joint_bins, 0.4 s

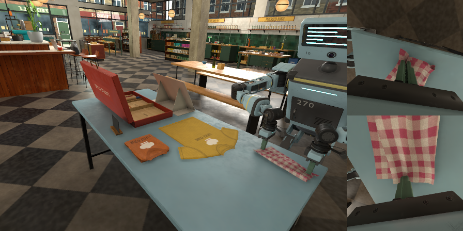R joints 106 27 -91 99 76 -85 -18, 492 -92 14, 1 0 -100, 100 1 1, 0. L joints 112 33 -97 99 -100 79 -22, 508 142 14, 1 0 -100, 100 1 1, 3. Torso joints 360. Base. Camera 1462 234 588, -59 -69 -41, -77 64 4

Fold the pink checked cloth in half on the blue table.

129 128 129 129 129 127 128 23 128 128 128 128 128 128 128 1 128 128 128 128
